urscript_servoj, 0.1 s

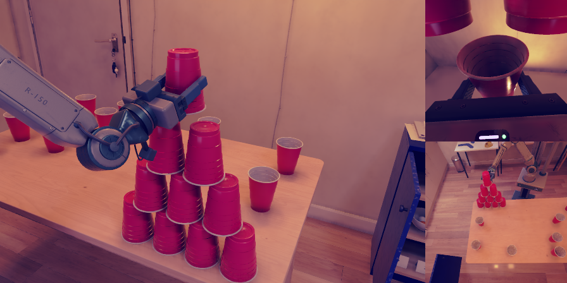R joints 84 35 39 111 -68 -75 28, 543 -338 444, 92 19 35, -20 98 0, 73. Torso joints 485. Base. Camera 133 -866 620, 62 66 -43, 74 -67 3
servoj([1.4674, 0.6022, 0.6794, 1.9397, -1.1948, -1.3021, 0.4875])
rq_move(85)
set_torso([0.485])
set_base([0.000, 0.000, 0.0000])

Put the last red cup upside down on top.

servoj([1.4658, 0.6080, 0.6769, 1.9414, -1.1943, -1.3035, 0.4795])
rq_move(88)
set_base([0.000, 0.000, -0.0004])
